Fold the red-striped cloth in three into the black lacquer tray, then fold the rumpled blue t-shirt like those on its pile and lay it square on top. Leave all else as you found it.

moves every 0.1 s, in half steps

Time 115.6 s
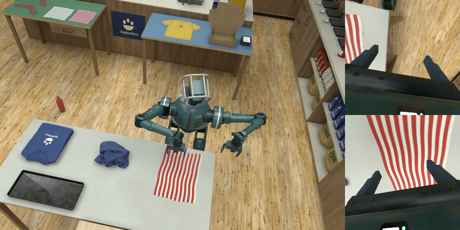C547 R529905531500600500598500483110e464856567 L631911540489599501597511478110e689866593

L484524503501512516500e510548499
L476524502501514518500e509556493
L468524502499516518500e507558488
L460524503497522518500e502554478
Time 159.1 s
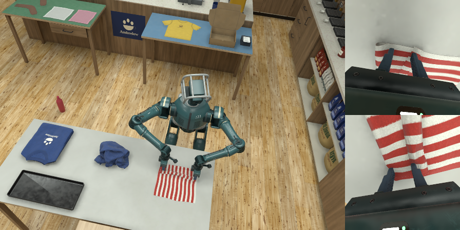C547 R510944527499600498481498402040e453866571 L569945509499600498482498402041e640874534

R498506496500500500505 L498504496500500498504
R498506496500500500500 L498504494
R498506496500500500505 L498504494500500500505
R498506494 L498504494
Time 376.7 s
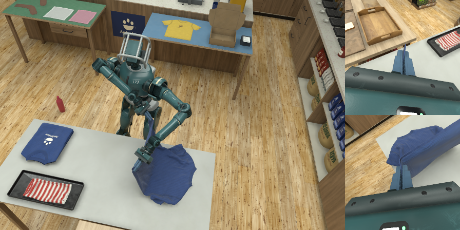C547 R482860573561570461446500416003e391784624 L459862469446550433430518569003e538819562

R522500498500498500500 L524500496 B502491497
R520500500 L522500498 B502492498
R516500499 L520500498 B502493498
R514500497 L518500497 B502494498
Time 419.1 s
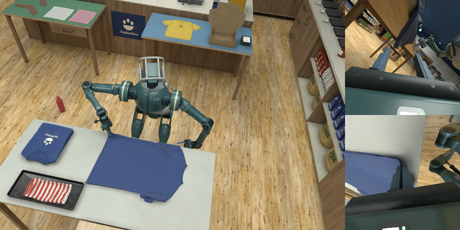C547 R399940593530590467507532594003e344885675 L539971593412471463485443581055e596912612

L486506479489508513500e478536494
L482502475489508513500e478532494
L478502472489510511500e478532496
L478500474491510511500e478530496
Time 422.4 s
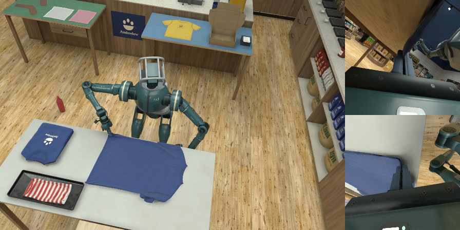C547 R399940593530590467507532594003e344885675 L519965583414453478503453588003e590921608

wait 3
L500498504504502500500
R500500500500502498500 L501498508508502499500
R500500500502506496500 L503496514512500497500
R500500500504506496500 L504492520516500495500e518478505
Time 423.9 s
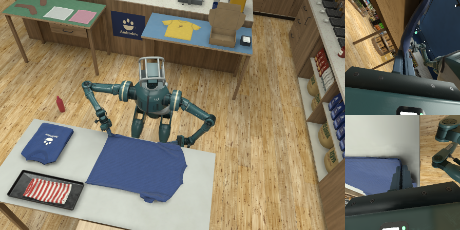C547 R399940593533589468518527595003e344884676 L521959595410476464499418558003e602904617

R500498498500500500500 L503474512532502496500
L501472512534502497500
L501468510536500497500
L501466508536500497500
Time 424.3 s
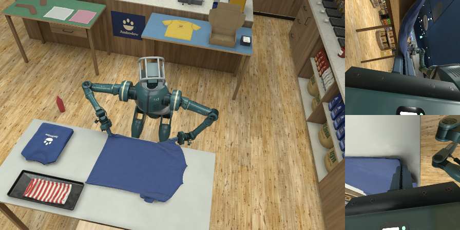C547 R399940593533589468518527595003e344885675 L521953597409489460496406535003e607893624

R500498500 L502464506536502497500
L502466504534502497500
R500498500 L500466500534500497500
R498496498 L498466498534502497500
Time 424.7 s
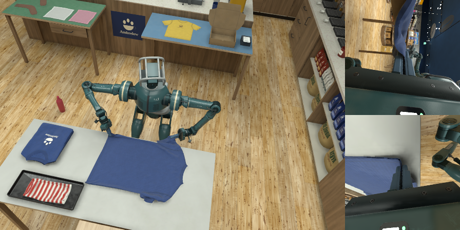C547 R399939593533589468518527595003e343885675 L521945598409502459494401508003e610880634

L499464492534504497500e502454552
R500496498 L499464488534502497500e498458548
R500494496 L497462486534502499500
R498492496 L497464484534502497500
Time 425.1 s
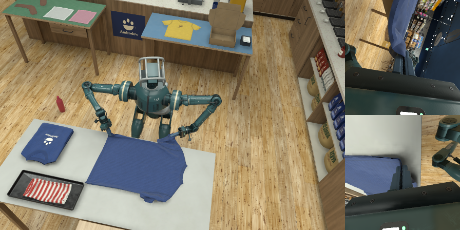C547 R399938592533589468517527595003e343885675 L521937595408515463491402483003e610870644

R498494496 L497466482534502497500
R498494496 L495466482532500496500
R498492494 L494466477532498496500
R499490492502500500500 L494464473532498496500
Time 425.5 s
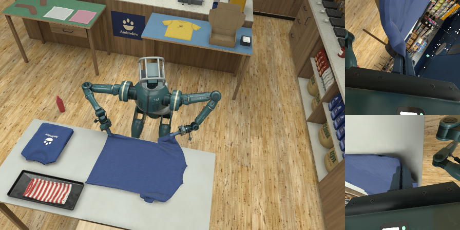C547 R399937591533589468518527595003e343886674 L520930591409526468488409460003e608862646

R499490490 L494464469535498495500
R499490490504500498500 L493464465535498495500
R499490488506500498500 L493462461533498494500
R499490488506500498500 L493462459530498496500
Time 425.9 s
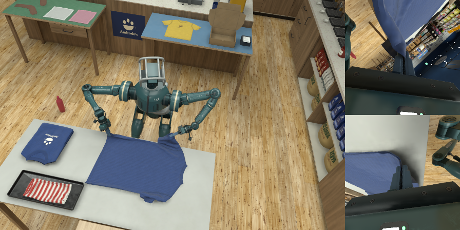C547 R398935589533590470518525595003e344890670 L519923585410537475485421441003e605853642

R497490490504500498500 L493468463528498496500
R497490490504500500500 L492472469524498496500
R499494492504500500500 L494480477516498497500
R498496494 L497486486510498499500
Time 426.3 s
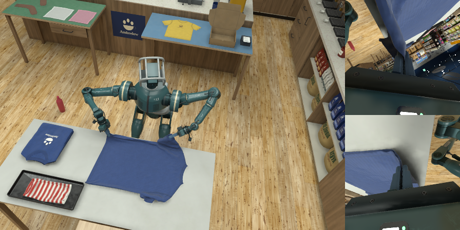C547 R398933587534590474518521596003e344894667 L517916577412545482483435426003e601846635

L499494492
L500498498502500500500
L500500500
hold
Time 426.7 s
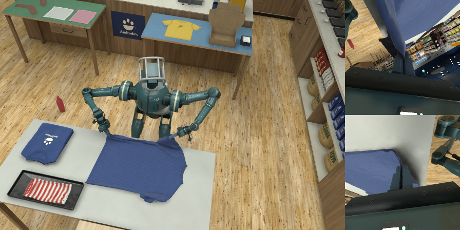C547 R398932587534590474518521596003e344894666 L517915576413545482483437424003e601845635

hold
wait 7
Le510514507
Le517530513
Le521538518
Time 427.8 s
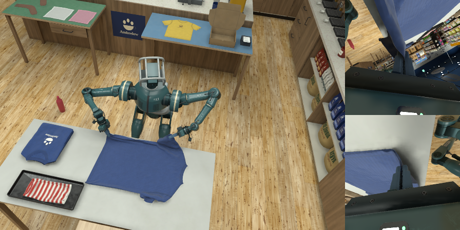C547 R398932587534590474518521596003e344894666 L517915576412545482483437424003e603848636

Le519538516
Le517538513
L502500500e515540513
Le513538513
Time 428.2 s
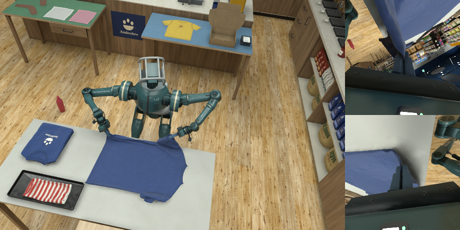C547 R398932587534590474518521596003e344894666 L517915576412545483483437424003e606857639

Le511536511
Le511536511
Le511534513
Le507532509
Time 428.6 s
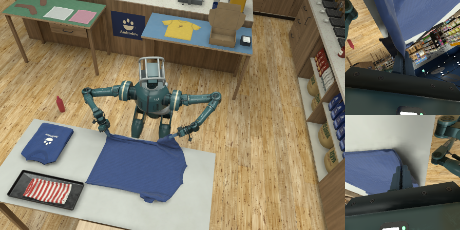C547 R398932587534590474518521596003e344894666 L517915576413545482483437424003e609865642

Le507532509
Le507532509
Le506532506
Le504530504
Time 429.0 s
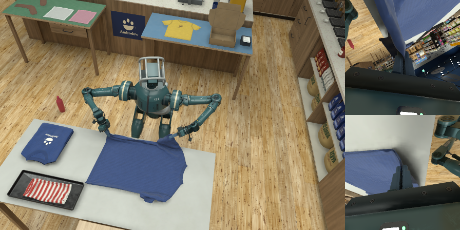C547 R398932587534590474518521596003e344894666 L517915576413545483482437424003e610872643

Le504528506
Le502526504
Le504526506
Re500500502 Le502528506
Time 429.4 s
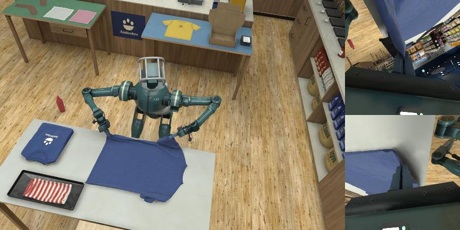C547 R398932587534590474518521596003e344894666 L517915576413545483482437424003e611878644

Re500498500 Le502528506
hold
hold
hold
hold
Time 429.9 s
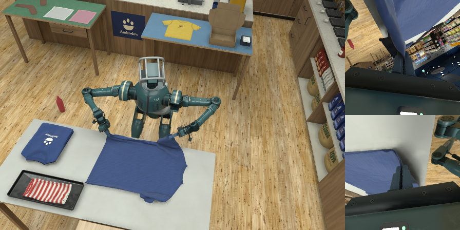C547 R398932587534590474518521596003e344894666 L517915576413546483482437424003e611882645

hold
hold
R500500498502500500500 L498496494504498500500
R500498496504500498500 L497490488508498499500
R499498492506500498500 L496486480512496497500
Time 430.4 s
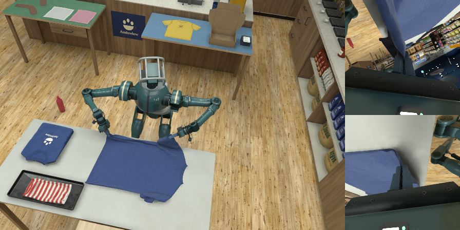C547 R398932586534591476518519597003e344895665 L517914574413547484483440422003e611881643

R497496488508500499500 L496480474516494495500
R497496486510502499500 L495478465521494494500
R497496484512502497500 L493476459523494492500
R497496484514500497500 L491476455525492490500
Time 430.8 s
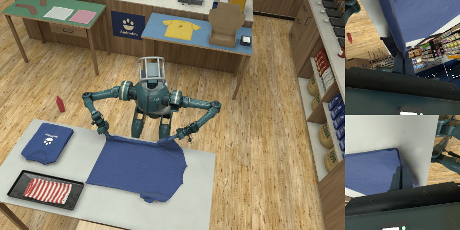C547 R397931583535592482519512597003e345899658 L516910567416553487483452414003e610881633

R497496484514500497500 L492478453527492490500
R497498482514500497500 L491484455527492492500
R497498482514500497500 L491490455525490492500
R497500484516500497500 L492500453523488492500
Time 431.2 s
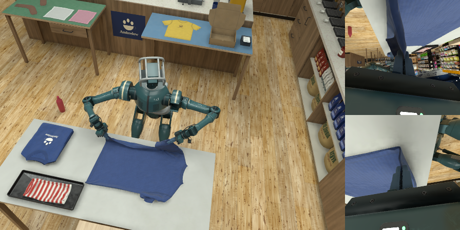C547 R396931579538592492519501598003e348903649 L514906557421561493487471405003e606882618

R497502486518500497500 L492506451523486492500
R497504484520500498500e508506475 L492514449523484494500e476492450
R497504484520500498500e517508457 L490518447521484494500
R497504482522500496500e520504451 L490520445523484492500
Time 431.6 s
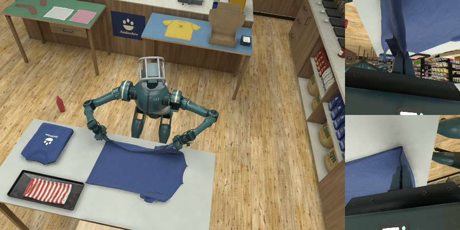C547 R396931576540591508518484597003e351905640 L512909545426567495498490401003e601880607

R497506482522500496500e515494459 L492524447523484492500
R497506484520500498500e511482465 L492524451521484492500
R499506488518500497500e510484469 L491526455521484492500
R497506488518500497500e510484473 L493528457519482493500
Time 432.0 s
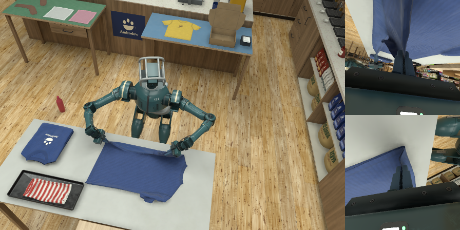C547 R395932573542588520518470594003e354902632 L510914535430572498508505400003e594880597

R497508488516500497500e512490471 L493528459517480493500
R497510488516500497500e514492471 L493532459517480493500
R497512488518500495500e518496469 L493534461517480493500
R499510490518500495500e518494471 L493538463517480493500
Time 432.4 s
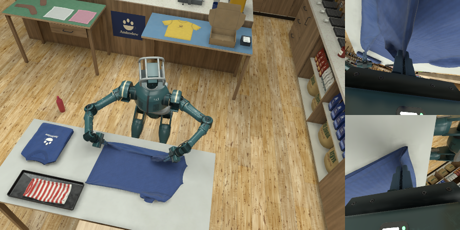C547 R394935569545583533517455588003e358900625 L509922525435576497525518405003e588880590

R499510492516500497500e516494473 L495538465516480495500
R499510492512500499500e514494477 L496532468514482495500
R499508492510500499500e514496481 L496528474512486495500
R498506496508500499500e509492485 L495520482508490497500
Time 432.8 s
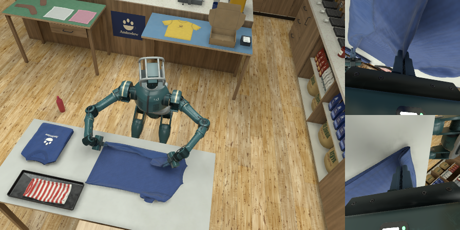C547 R394937568546579541516447583003e361899620 L507929519438578498536527411003e582882585

R498504496506500498500e505488492 L497514490506494498500
Re502492494 L500506496
hold
hold
L500500500
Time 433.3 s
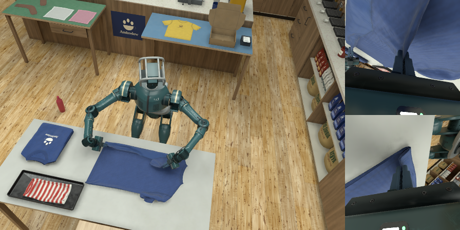C547 R394937567547578542516446582003e362898619 L507930518438579498538528412003e581882583

hold
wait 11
R500502498 L500504496502498498500
R496502496 L499510492504496498500
R495504492498500502500e500490498 L497518486504492498500
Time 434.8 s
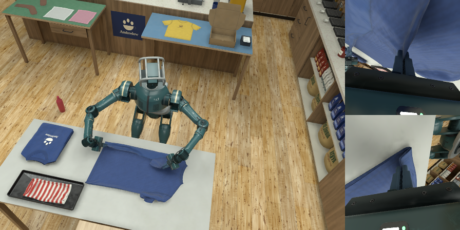C547 R394937567547578542516446582003e362898618 L507931517439579499539529413003e580882583

R493504489496500502500e498484500 L499522482506490498500
R493504491496500500500e498486500 L499522484506492498500
R493506491496500500500e500492498 L499520486506492498500
R494506494496500502500e498492500 L501518488506492498500
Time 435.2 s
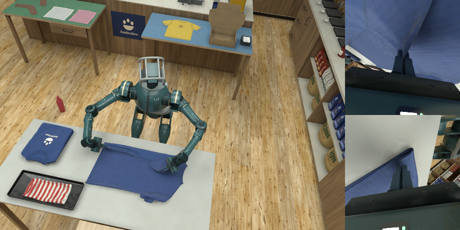C547 R392939565546579540516448584003e362895618 L507936514440580498546533417003e577884580

R496506496e498490502 L501516490504494498500
R496506496498500500500e500496500 L501514492504494498500
R498508496496500500500 L500512494504492498500
R498508498 L500512494504494498500
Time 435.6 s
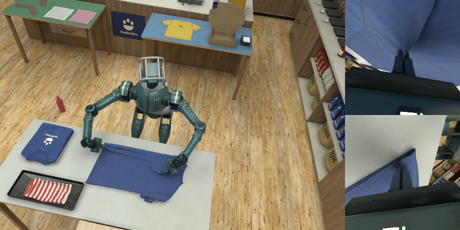C547 R392940564546580538516450585003e361894618 L507939512441581498550534420003e575885579

R498506498498500502500 L500510494504496500500
R498506498 L498508496502496500500
L500506498
hold
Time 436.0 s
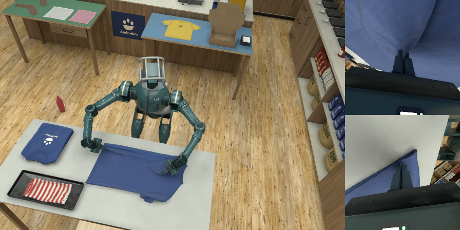C547 R391941564545581537516451586003e361894618 L507941511441581498552535422003e574885579

L502500498502500500500
hold
hold
hold
R500500500500500500506 L500500502500500500510
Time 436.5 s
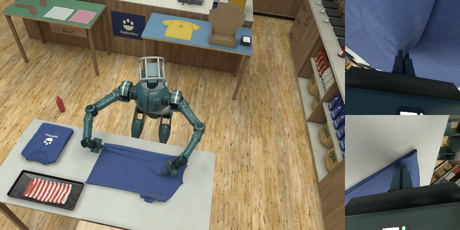C547 R391941564545581537516451586003e361894618 L507941511441581499552536422003e573885578

L500500500500500500507
R500500498
hold
R500498500500500500509 L498500500500500500508
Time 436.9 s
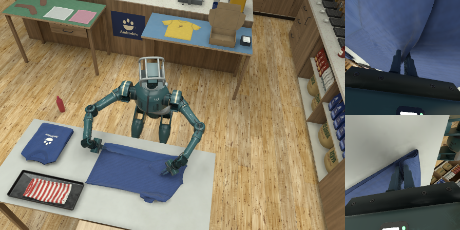C547 R392941564545581537516451586008e362894618 L507941511441581499552536422009e573885578

R500498500 L498498500
R500498498500500500509 L500498500500500500517
R500496496 L500496498
R498496496 L500496498
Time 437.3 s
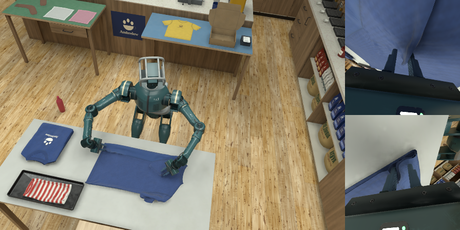C547 R392940563545581537516451586026e362894617 L507941511441581499552536422026e573885578

R492492495498500500500 L502490494498500498500
R488486495498500502500 L507484492498502498500
R481480492496500504500 L511476489498506496500
R479476490496498506503 L515472487498510494503
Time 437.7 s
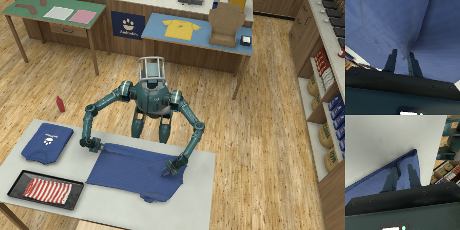C547 R389938562544582536517453587026e362892617 L509937509443582499551534421026e572884578

R479474490496498506500 L513470489497512492500
R485476493493498508500 L511472491495512492496
R492478497493498508497 L508476501495514490500
R502482500491498509494 L507480511495516488494
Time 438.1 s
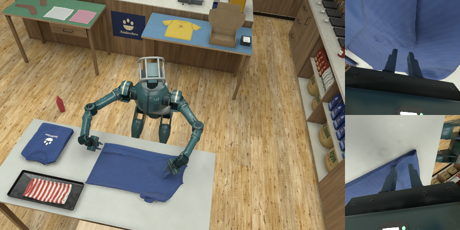C547 R386932560540586533518458589026e361889617 L511931508448586502545529415025e569880576

R512484501489498511500 L506484521495520486500
R520482502489498513500e489482511 L510484529493522483500
R524484502489498513500 L511484535491524481500
R526484502487496513495 L513486541491526481495
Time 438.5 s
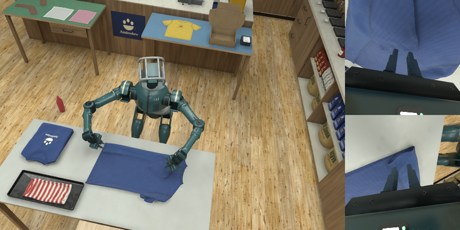C547 R389929561531592526520467592023e359886620 L513927514460591505533519408023e571876577

R528488504487496513500 L513488543493528481500
R530488504487498515497 L513490545493526481497
R530492504487498513500 L511492543491524481500
R528496504489496513500 L511496541493524483500
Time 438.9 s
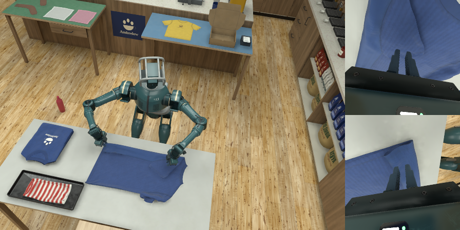C547 R396926562520597517521479596015e357884622 L516925523474596505516510402015e575872580

R528502506489496511500 L511502541495522486500
R529506508489498509497 L511510543495520486497
R531512510491498511500 L509514545493520485500
R531518510491498511500 L506520547493520485500
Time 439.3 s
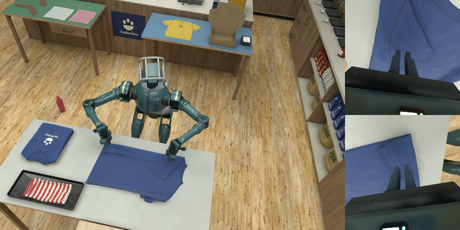C547 R401927563512599510520488597012e357884622 L518926531484599504503505400012e579871583

R533522511491498511500 L506526549495520486500e515494513
R531524510491498509497 L504526546495518486497
R529524510491498507500 L505526542495516488500
R525520508493498508500 L505524537497514490500
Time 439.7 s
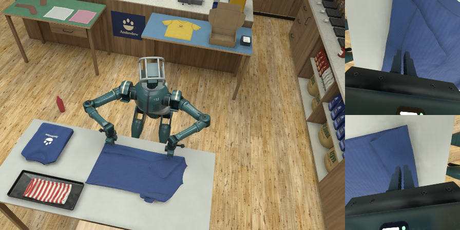C547 R408932565504600503519496598008e358885621 L519931541495600501489501401008e582870586

R520516506496498506500 L502518526498510494500
R512510505496498504500 L501512516498506496500
R504506502 L501508510
hold
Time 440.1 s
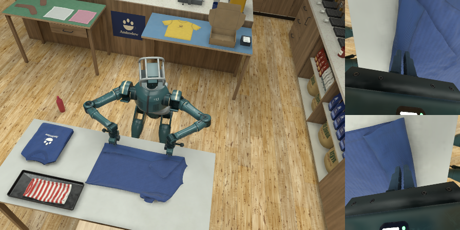C547 R412935567500600499518501598008e359886620 L519935546500600499482499402008e583871587

hold
hold
R500502500 L500504498
R500508500 L500508498
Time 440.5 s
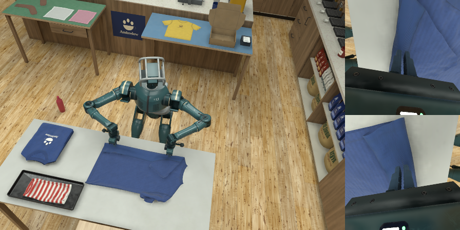C547 R412935567500600499518500598008e359886620 L520936547500600500482500402008e583871587

R500514500 L500514500
R500518500 L500520500500502500500
R500522500 L500524500
R500524500502502500500 L500524498
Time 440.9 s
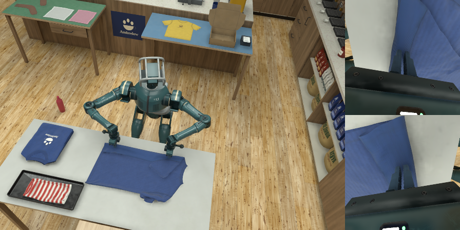C547 R412940567500600500518500598008e359888620 L520940547500600500481500402008e583873586

R500522500 L500522498
R500520500 L498520500
R500514500500500500497 L498516500500500498497
R500510500 L500512500
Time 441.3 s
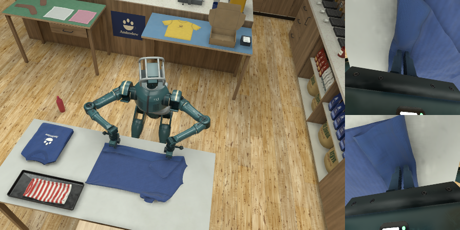C547 R412943567500600500519500598003e359889620 L519944546501600500481500402002e583874585

hold
R500502500500500500508 L502502500500500500508
hold
hold
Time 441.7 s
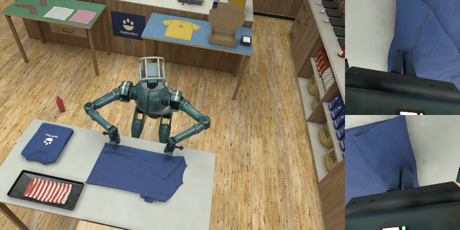C547 R412944567500600500519500598006e359890620 L520944546501600500481500402006e583875585

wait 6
R500502502 L500502500
L500502502
R502504504
R502504506 L502504504
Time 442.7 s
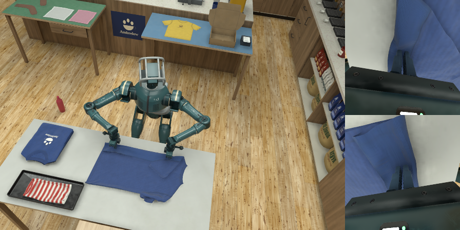C547 R412944567500600500519500598006e359890620 L520945547501600500481500402006e583875585

R501504508 L501504508
R503504512 L501502512
R503504518 L503502518
R504504522 L504502522
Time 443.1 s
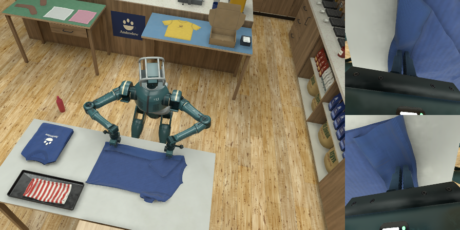C547 R412944570500600500519500598006e358890621 L520945550501600500481500402006e584875586

R504504526 L506502527
R506504531 L506504529
R506504533e491496513 L507504533
R507504535e491496513 L507502535
